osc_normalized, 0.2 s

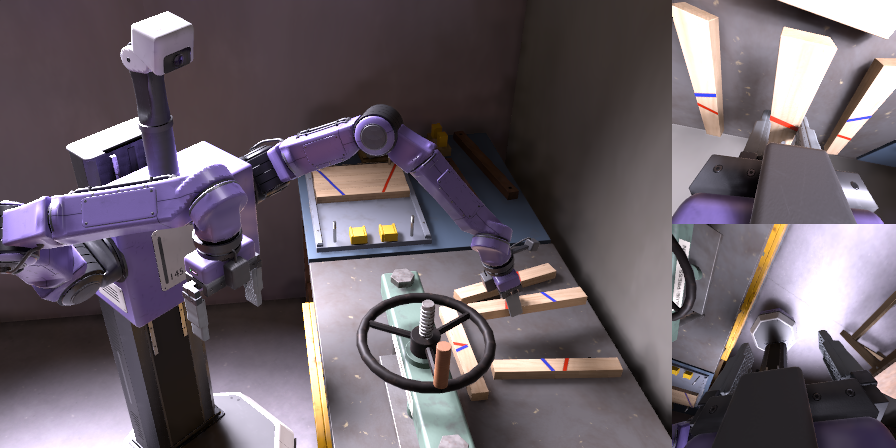R 470 -186 460, 0 0 -100, 0 -100 0, 94. L 584 521 86, 20 27 -94, -82 58 -1, 37. Base. Camera 1165 -674 1197, -57 60 -57, 73 68 -1

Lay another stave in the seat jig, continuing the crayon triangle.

[0.000, 0.000, 0.000, 0.000, 0.000, 0.000, -1.00, -0.280, 0.100, 0.130, 0.010, 0.000, 0.365, 0.44, 0.000, 0.000, 0.000]
